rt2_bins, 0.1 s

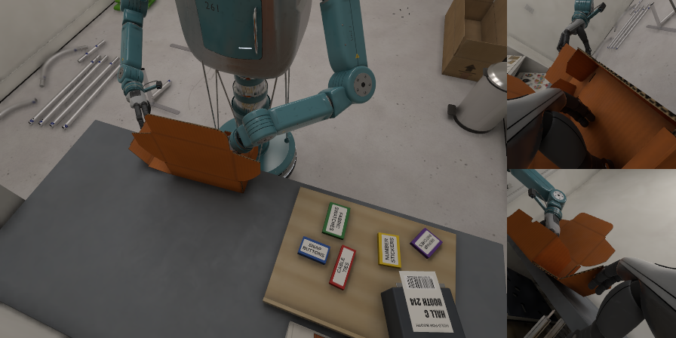R 406 -194 777, 58 48 -66, 50 43 75, 72, tips 15 4 124, 21 90 125, 4 92 126. L 462 91 778, 19 -1 -98, -4 100 -2, 63, tips 14 -10 124, 21 -88 126, 4 -89 126. Base. Camera 855 351 1499, -49 -20 -85, -34 94 -3

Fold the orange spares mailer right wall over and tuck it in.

0 128 130 136 124 133 142 70 128 128 128 128 128 128 128 127 129 128 128 128 128 128 128 75 128 128 128 128 128 128 128 128 128 128 128 128
